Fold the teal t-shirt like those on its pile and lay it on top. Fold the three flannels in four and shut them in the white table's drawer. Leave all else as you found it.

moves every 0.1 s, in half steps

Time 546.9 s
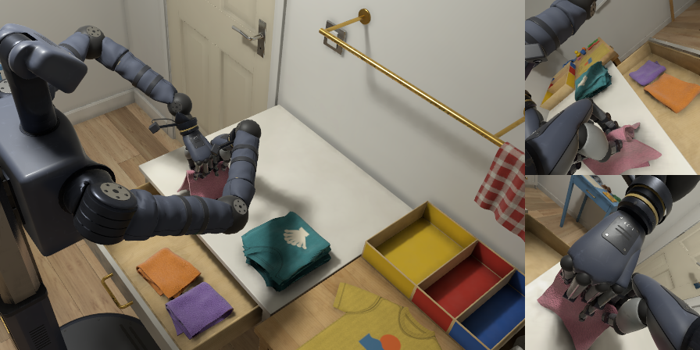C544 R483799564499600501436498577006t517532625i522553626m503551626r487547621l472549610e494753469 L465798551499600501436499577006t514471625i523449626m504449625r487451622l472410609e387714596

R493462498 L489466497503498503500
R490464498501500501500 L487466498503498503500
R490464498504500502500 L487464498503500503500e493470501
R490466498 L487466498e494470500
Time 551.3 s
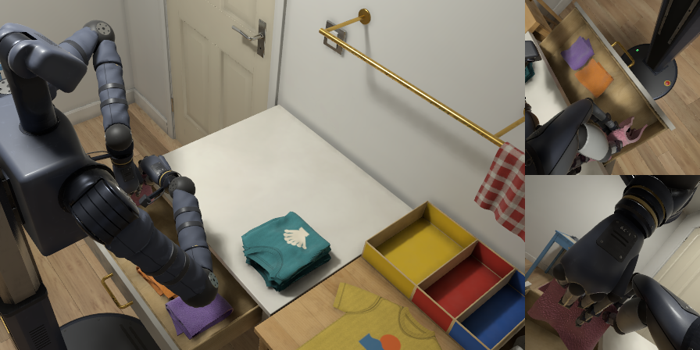C544 R424801547462580546449440562005t517534625i522554627m504552628r487548621l472549610e476782436 L407801533460578548450438560006t514471625i523450626m505450625r487453621l472410609e394710593

R481540506508500506500e475516496 L480540507508500506500e497550500
R483542508507500505500 L483544508507500505500e494552500
R483544508507500505500 L483546508507500505500e492556497
R485546508508500506500 L484546506508500506500e489560497
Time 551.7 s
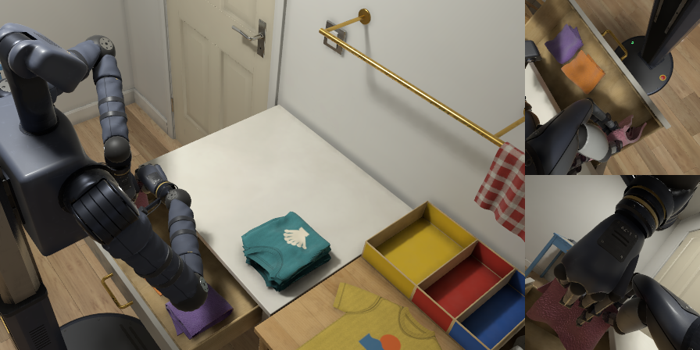C544 R420810549459576550451435559005t517534624i522554627m504553628r487548621l472549610e470786435 L403810535457574552453432556006t514471625i523450625m505450625r487453621l472410609e393722593

R487550506508500506500 L485550508508500506500e486560496
R490548507507500505500 L488548508507500505500e492548494
R494530505 L494530505504500504500e497528494
R500510503501500501500 L499510501501500501500e500508497
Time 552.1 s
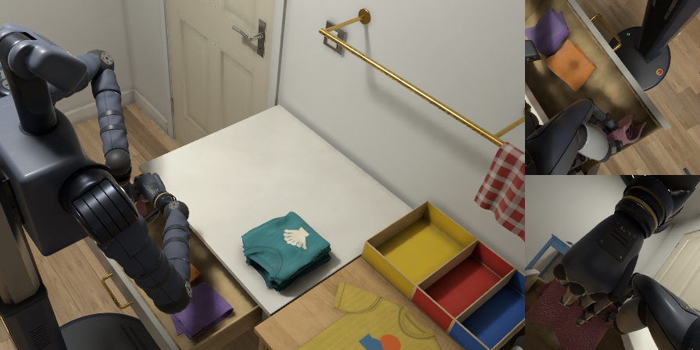C544 R418819550456572553454431556005t517534624i522555627m504553628r487548622l472549610e461790436 L400819537454569555456428553006t514471625i523450625m505450625r487453621l472410609e391732592

hold
hold
hold
hold
